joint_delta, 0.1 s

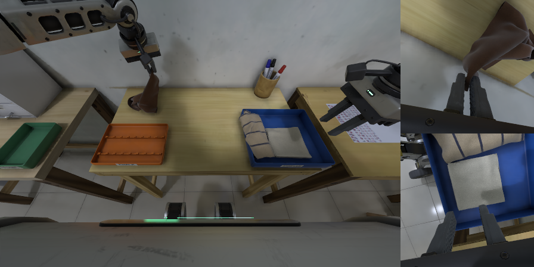R joints 113 89 -108 121 99 -89 -58, 333 -356 157, 2 15 -99, 100 -1 2, 36. L joints 98 33 -100 77 -97 70 -119, 606 188 156, 36 -1 -93, -23 97 -9, 10. Torso joints 335. Base. Head 0 56. Camera 111 0 446, 56 0 -83, 0 -100 0

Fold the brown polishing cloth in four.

R504476505483525494508500 L532514511528517539543495 B500500500 E499499
